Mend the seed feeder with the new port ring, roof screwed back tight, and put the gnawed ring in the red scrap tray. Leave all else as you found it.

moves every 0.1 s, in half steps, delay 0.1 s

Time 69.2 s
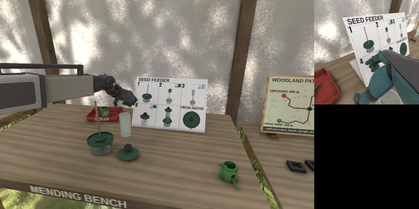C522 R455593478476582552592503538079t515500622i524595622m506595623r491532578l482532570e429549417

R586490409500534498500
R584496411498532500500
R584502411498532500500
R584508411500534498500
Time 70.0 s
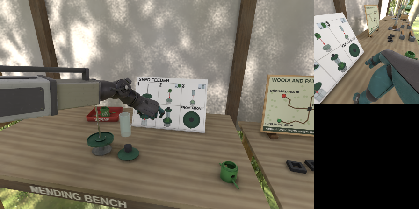C522 R492592439503582558600503491079t515500622i524595622m506595623r491532578l482532570e446549392

R585518413498534498500
R585518413498534498500
R585518413500534498500
R583520413500532498500
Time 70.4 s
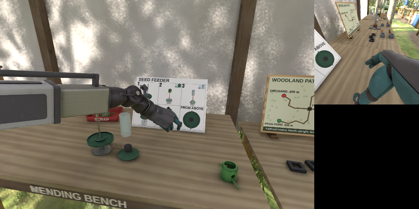C522 R513596416519582554593502464079t515500622i524595622m506595623r491532578l482532570e459553380

R585520413498532498500
R585518415498534498500
R585516415498534498500
R585516413498534498500
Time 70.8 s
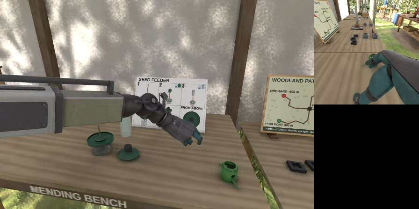C522 R532600397531582548582502443079t515500622i524595622m506595623r491532578l482532570e473556373

R581516416498532498500
R577516423500530498500
R562514439500524498500
R542510460498516498500
